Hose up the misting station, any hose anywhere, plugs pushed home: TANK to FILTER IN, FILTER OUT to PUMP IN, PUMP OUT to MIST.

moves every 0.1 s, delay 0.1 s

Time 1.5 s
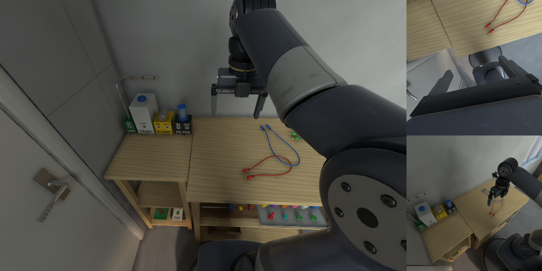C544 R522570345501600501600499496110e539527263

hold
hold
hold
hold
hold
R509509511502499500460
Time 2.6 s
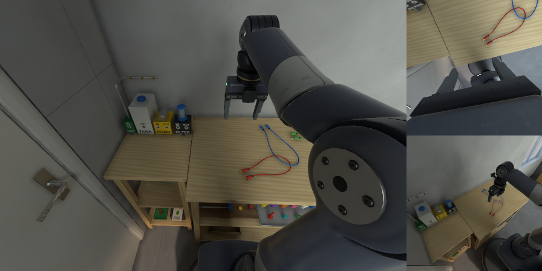C544 R530580357500600506600500500078e538528270

R528532537506496500465
R529532537506497500500
R529532537506497500500
R528532538506496500500
R528532538506497500500
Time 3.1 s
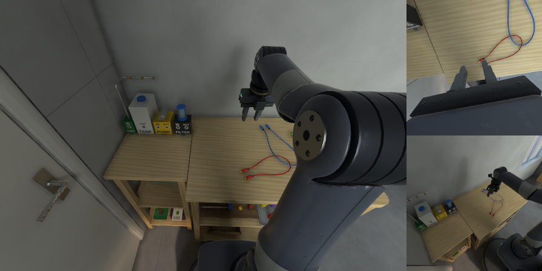C544 R545598378499599516600500506034e541531285

R528531537506497500500
R528532537506496500500
R528532538506496501500
R529532538506497501500
R528531537506497501500
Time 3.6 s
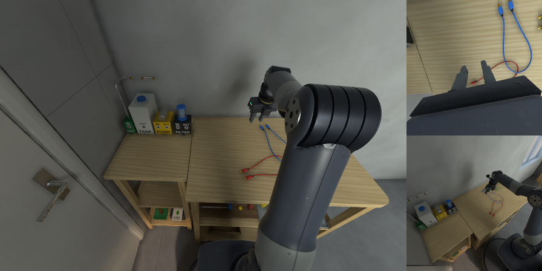C544 R560616398496597525599500513034e547539303

R527531537506497500500
R527531537506497500500
R528531538506496501500
R528531538506496501500
R526530536505497501500
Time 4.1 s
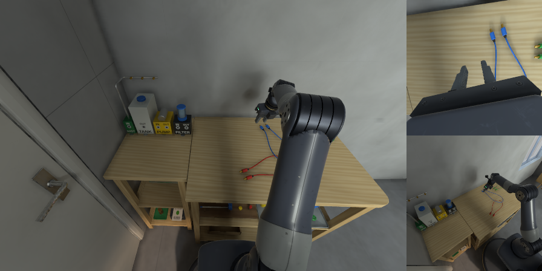C544 R575633419493594534598500520034e557554321

R524528534505497501500
R522525529505497501500
R517519522504498501500
R512512516503499500500
R507507510502499500500
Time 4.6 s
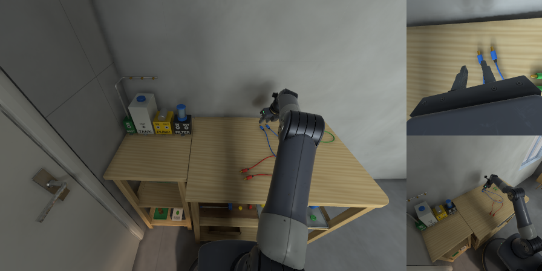C544 R587648436489591540597501525034e566575334

R502503504
R500501501501500500500
hold
R500499499
hold
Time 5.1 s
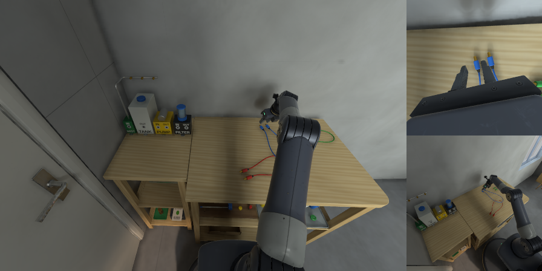C544 R589650439489590542597500526034e568579336

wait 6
R500498499
hold
hold
hold
R500510500
R501521501
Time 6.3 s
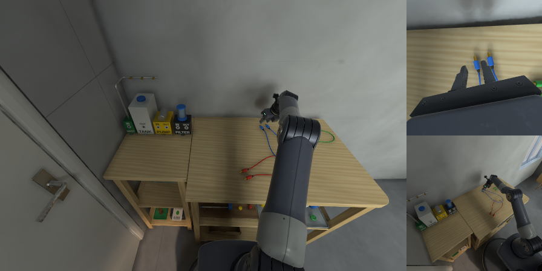C544 R589650439489590542597500526034e568579336

R501525501
R501520500
R500517499
R500512499
R500506499
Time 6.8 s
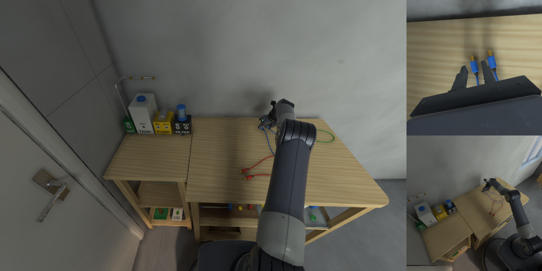C544 R589662439489590542597500526034e569584338

hold
hold
R499499499500500500466
hold
hold
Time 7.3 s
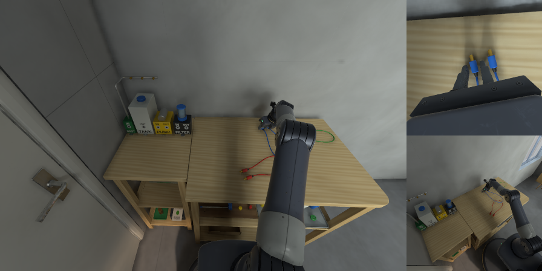C544 R589663439489590542597500526024e569585338

hold
hold
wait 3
R499484499
R496469498500500501500
R483462496500501502500
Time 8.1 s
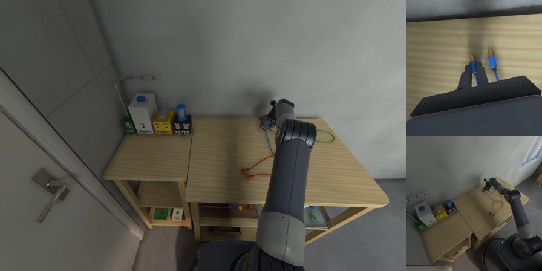C544 R589659439488590542597500526014e568584338

R469468493499502503500
R457479490499503503500
R451491488499503503500
R447496488499503503500
R447497488499503503500
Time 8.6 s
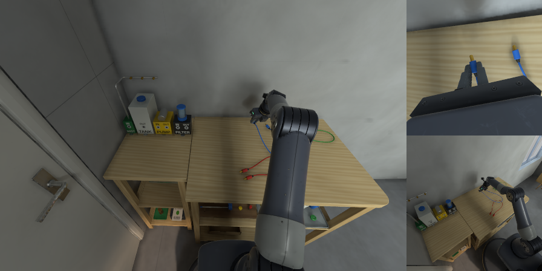C544 R569647435486590542598506521014e559569333

R448498488499503503500
R449498489499503504500
R448498489500503504500
R448497488500503503500
R448497487499503503500
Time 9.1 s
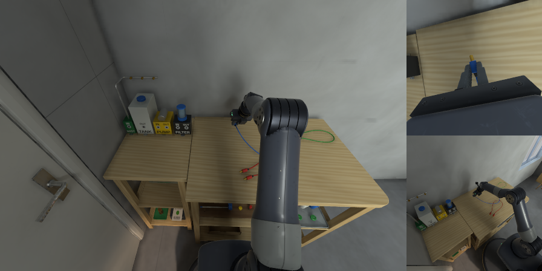C544 R540647429483589542598512515014e546559328

R449498487499502504500
R449498486500502504500
R449497483500503503500
R450497482499503503500
R451498481499503503500
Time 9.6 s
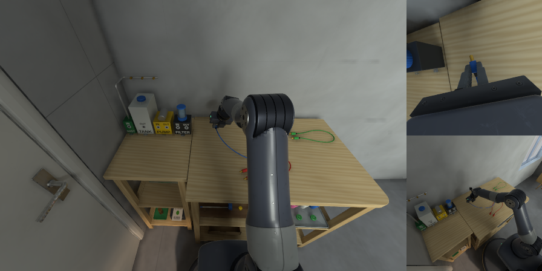C544 R512645421480588542598518510014e534554323

R451498482500502503500
R450497483500502504500
R450497486500503504500
R449497489500503503500
R448497493500503503500
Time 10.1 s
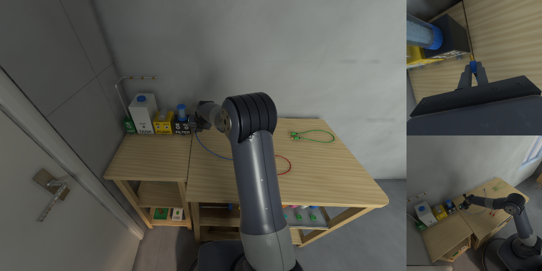C544 R485645412477587543597524504014e522551318

R448497496500503504500
R450498497500503504500
R455498498500502503500
R462498497500502502500
R470497497500502502500
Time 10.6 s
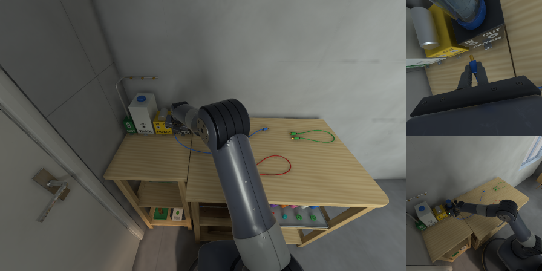C544 R458644410474586543596529499014e510555318

R480498497500501502500
R487498497
hold
hold
R501499499
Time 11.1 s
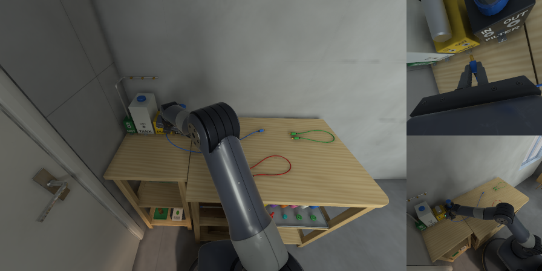C544 R449644409473586544595531498014e505558318

hold
hold
hold
hold
hold
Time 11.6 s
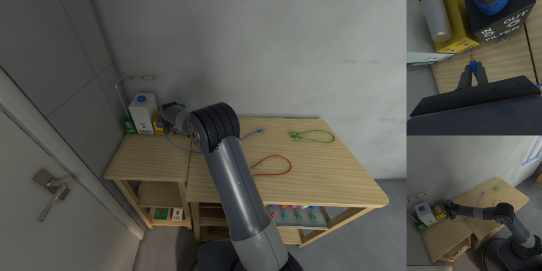C544 R449644409473586544595531498014e505558318

hold
hold
hold
R502499499
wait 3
R487501501
R473503503
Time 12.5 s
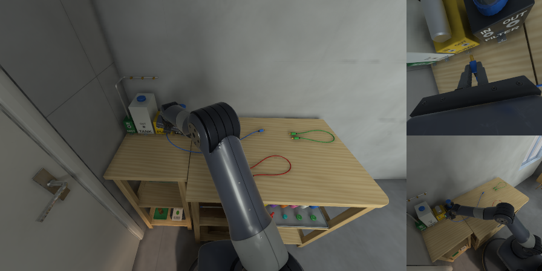C544 R449644409473586544595531498014e505558318

R463507505501500500500
R462508507
R474511511
R489512515
R498508517
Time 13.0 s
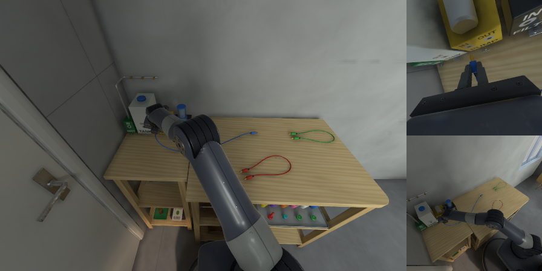C544 R432649414473586544595531498014e495569322

R501502516
R503499513
R503498511
R503498508
hold
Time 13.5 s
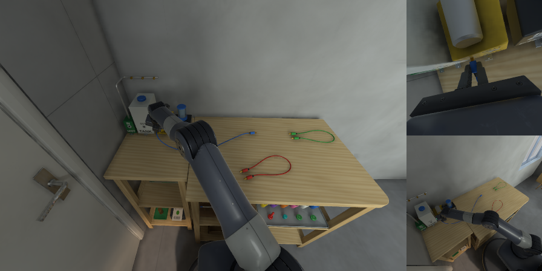C544 R432651421473586543595531498014e494578328

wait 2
R503498505
R504497508503501500500
R504497510504502500500
R505497512
R505497514505502500500
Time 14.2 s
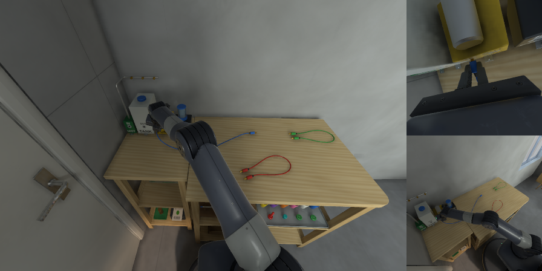C544 R432651421473586544595531498014e494579328

R506497516
R507497518
R507497518
R508497519
R508497521
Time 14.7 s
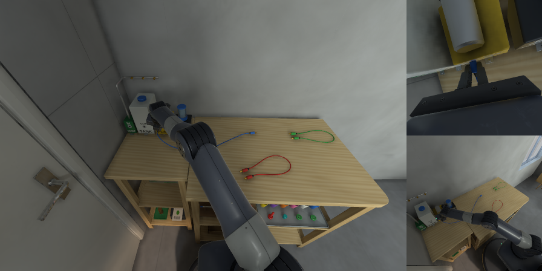C544 R432651423473586544595531498014e494581330

R509497523
R501501502500500500500 B500500500
hold
hold
hold
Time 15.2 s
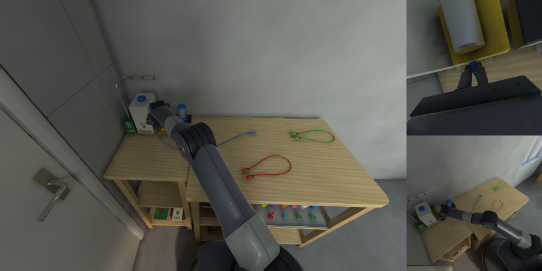C544 R432651422473586543595531499014e494581329

R503501503501501500500
hold
R502501502
R502501499
R502501497
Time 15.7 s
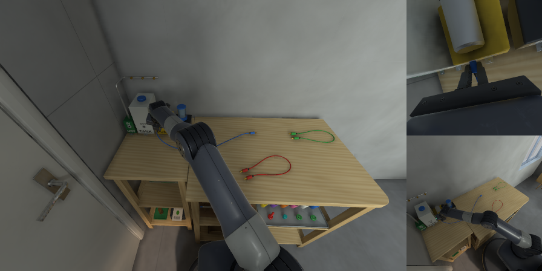C544 R432651423473586543595531498014e494581329

R502501496
hold
hold
R501498499500500500500
hold
hold
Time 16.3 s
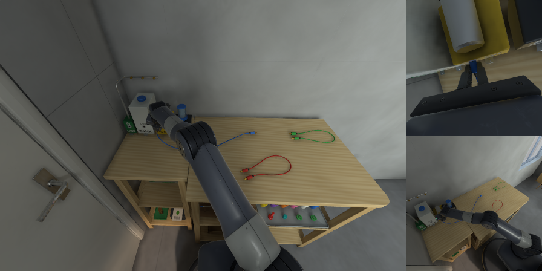C544 R432651422473585544595531498014e494580328

hold
R501498498500500500516
hold
hold
hold
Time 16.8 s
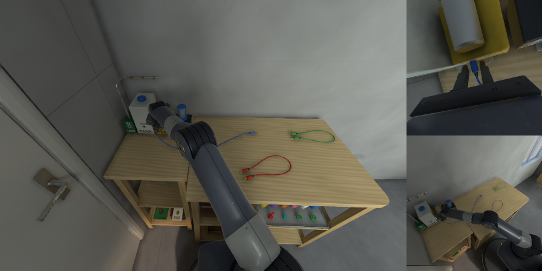C544 R432651422473586544595531498030e494579328

R501498497
R506489488499501499500
R513478478499503499500
R526473474500508498500
R540477476500513497504
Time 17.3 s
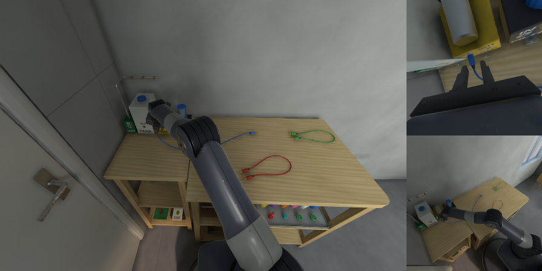C544 R436645416475586544595530495030e496572325

R551486485499515496500
R558494493499517496500
R560499496499517496500
R559499495499516496500
R559499493498517496500
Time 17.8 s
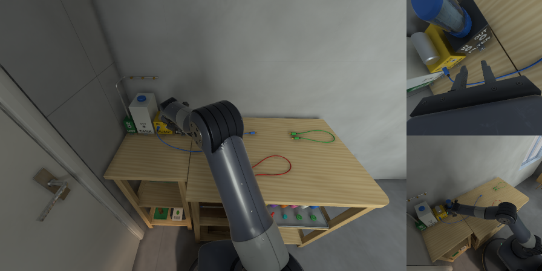C544 R464640411494588548591524467034e506555316

R559499492498517496500
R559499493498517496500
R559499495498517497500
R559499500498516497500
R558499505498516496500
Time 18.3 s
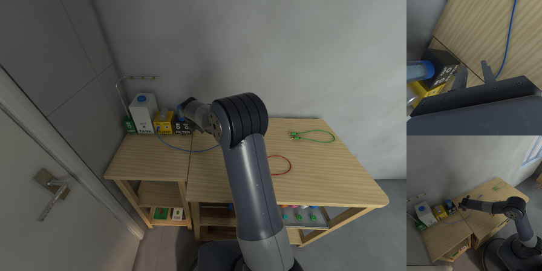C544 R496640408514589543578517440034e516549314

R556499512498516497500
R554499517498515497500
R553500520497514497500
R552500521497515498500
R552500519498515498500
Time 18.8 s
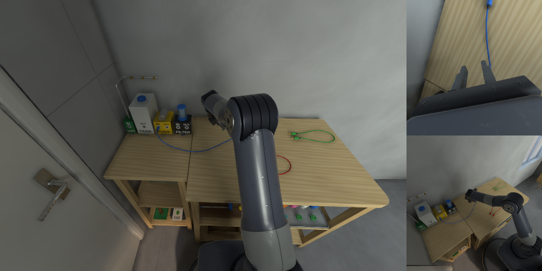C544 R526640417530590532558510419034e525553321

R552501517498515498500
R554505513497515498500
R554509509497515498500
R553512505497515498500
R549515502497515499500
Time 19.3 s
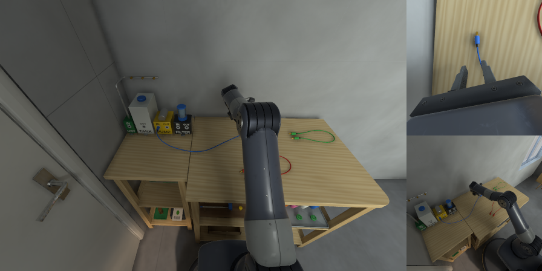C544 R554643425540590517533503406034e534565333

R541515501498513499500
R532513500498510499500
R521509500499507499500
R514506500499504499500
R506502499500502500500
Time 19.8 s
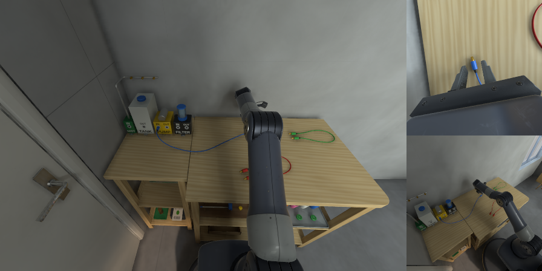C544 R572650426544590506514499401034e543577340

R502500499
hold
hold
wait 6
R499510501
R498520503500499500500
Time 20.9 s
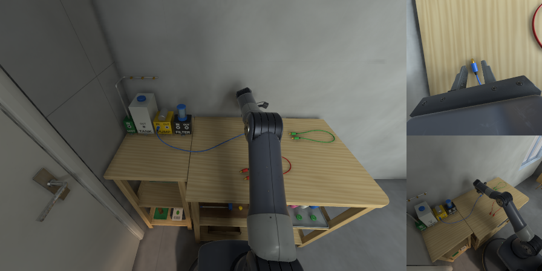C544 R573651426544590505513499401034e544578341

R498522503
R499518501501499500500
R499515499
R500512499
R500507499
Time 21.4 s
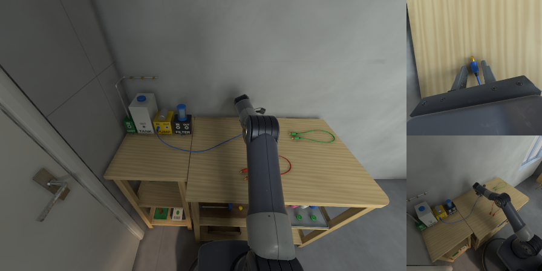C544 R572661427544590506514500401034e543583343

hold
hold
R500500499500500500466
hold
hold
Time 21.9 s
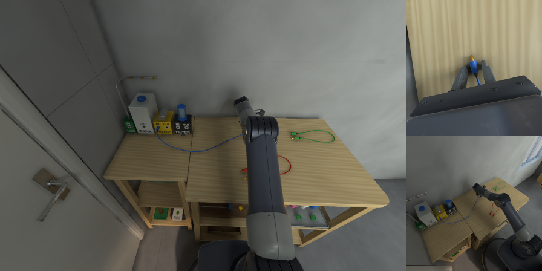C544 R572663428544590507514500401029e543584343

hold
hold
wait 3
R500485499500498500500
R498471499500495500500
R487463498500488500500
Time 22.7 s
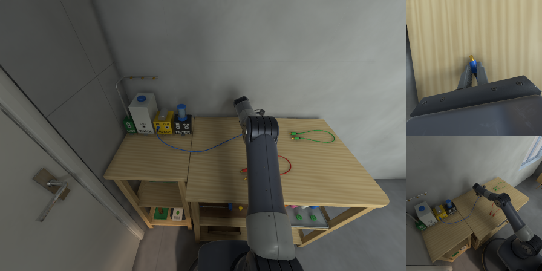C544 R572661427544590507515500401014e543582342

R475467495500482500500
R462476493500479500500
R454487491500478500500
R449494490500478500500
R449496489500478501500
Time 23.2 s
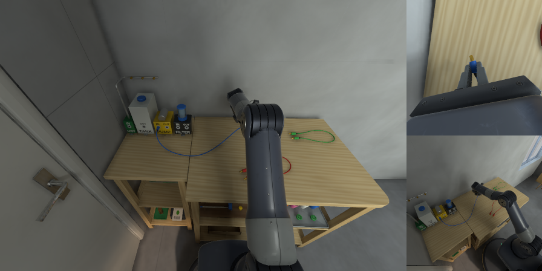C544 R556647425540590520546500411014e537566333

R450496487500478501500
R450496485500478501500
R450496483499479501500
R451496482499479500500
R451495483500479500500
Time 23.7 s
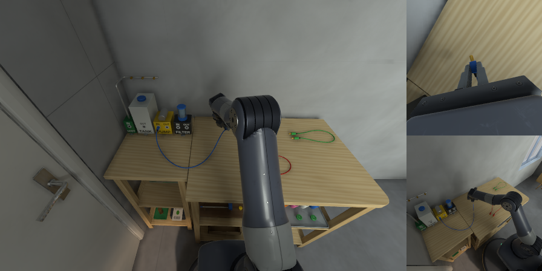C544 R529645418528590534578500437014e527555323

R451494486500478501500
R450494489500478501500
R452495492500479501500
R457496496500482501500
R463497500500484501500
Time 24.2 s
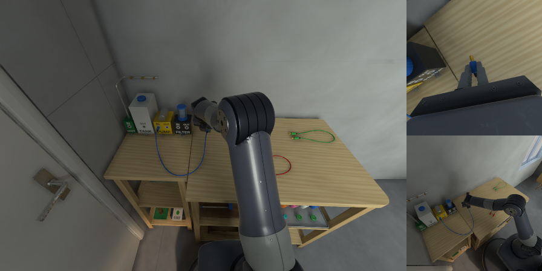C544 R502643411512590542596499473014e520550316

R470499500500486500500
R477500499500489500500
R484499499500493501500
R490499499500495501500
R496500499
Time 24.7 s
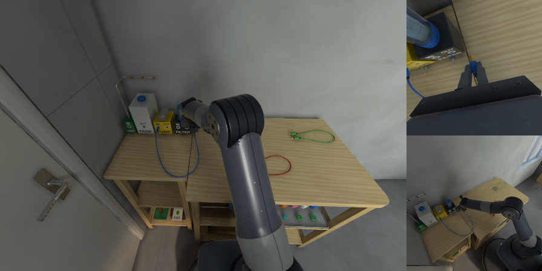C544 R486643411502590543600500496014e515551316

hold
hold
hold
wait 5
R486504500
R472511503
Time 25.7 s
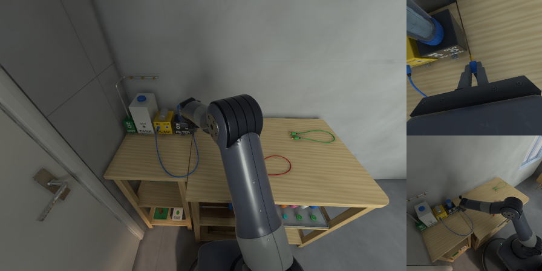C544 R485643410501590543600500498014e515551316

R472517508501500499500
R481518513
R491512516
R499505517
R503500515
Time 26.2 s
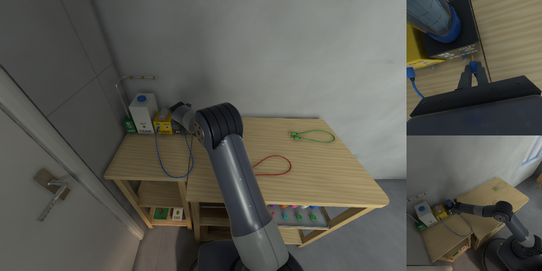C544 R473651416502590544600499498014e508561322

R503499512
R502498508
R502499507
hold
hold
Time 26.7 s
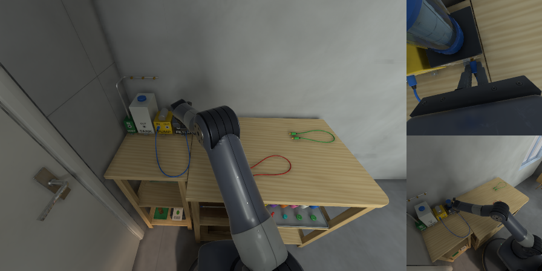C544 R474651421502590543600499498014e507565326

R502499506502500501500
R502498508503500501500
R503498511504500500500
R504498513
R504498515504500500500
R504498517505500500500
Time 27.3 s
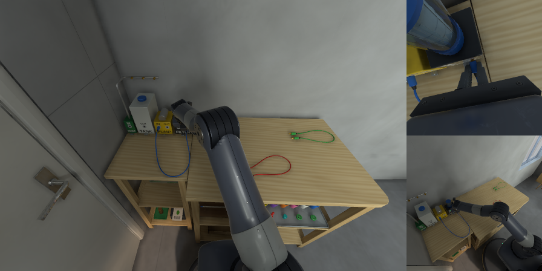C544 R474651422501590543600499498014e508565327

R505498519
R505498521506501501500
R505498520
R506498522
R501501502500500500500
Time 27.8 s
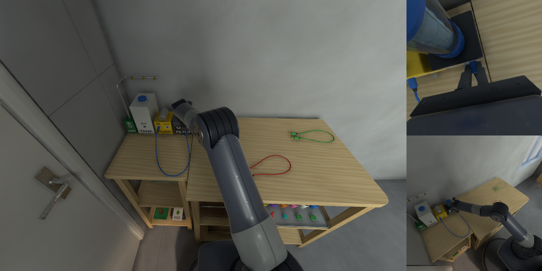C543 R474651423501590543600500498014e508566328

hold
hold
hold
hold
hold
R502501500
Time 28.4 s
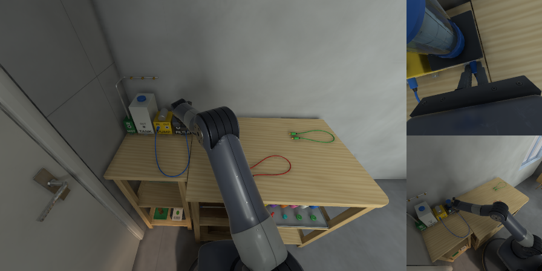C544 R473651422501590543600500498014e507566327

R502501498
R502501497
hold
hold
R501499499500500500500
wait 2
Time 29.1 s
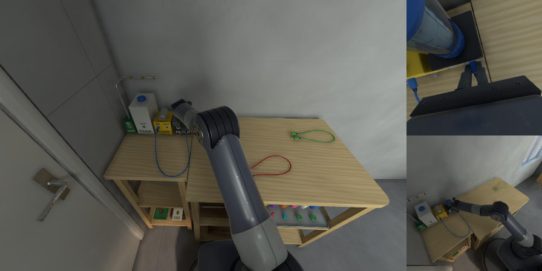C544 R474651422501590544600500498014e507565326

hold
R501499499500500500516
hold
hold
hold
R501495496
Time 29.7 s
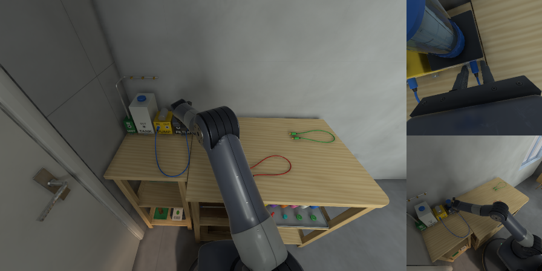C544 R474651422501590544600500498030e507565326

R501487490
R500480483
R500475478
R500475477
R500478478
